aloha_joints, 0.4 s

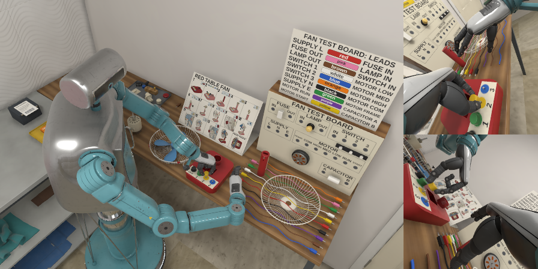R joints 42 14 -17 53 102 -66 -107, 594 -94 92, 40 59 -70, 2 76 65, 96, tips 15 -12 123, 21 106 124, 4 106 125. L joints 48 8 -67 99 8 -95 69, 465 -10 75, 0 0 -100, -100 -3 0, 8, tips 16 -31 125, 16 -63 126, 7 -44 65. Torso joints 350. Base. Camera 265 -932 1281, 13 69 -71, 99 -16 2
[0.831, 0.147, -1.167, 1.732, 0.137, -1.652, 1.204, 0.08, 0.016, -0.031, 0.125, 0.016, -0.063, 0.126, 0.007, -0.044, 0.065, 0.736, 0.242, -0.297, 0.924, 1.774, -1.144, -1.861, 1.00, 0.015, -0.012, 0.123, 0.021, 0.106, 0.124, 0.004, 0.106, 0.125, 0.350, 0.000, 0.000, 0.000]

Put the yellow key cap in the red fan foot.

[0.828, 0.130, -1.198, 1.698, 0.102, -1.649, 1.209, 0.00, 0.016, -0.036, 0.123, 0.016, -0.057, 0.124, 0.007, -0.045, 0.065, 0.736, 0.243, -0.297, 0.924, 1.775, -1.145, -1.862, 1.00, 0.015, -0.012, 0.123, 0.021, 0.106, 0.124, 0.004, 0.106, 0.125, 0.350, 0.000, 0.000, 0.000]
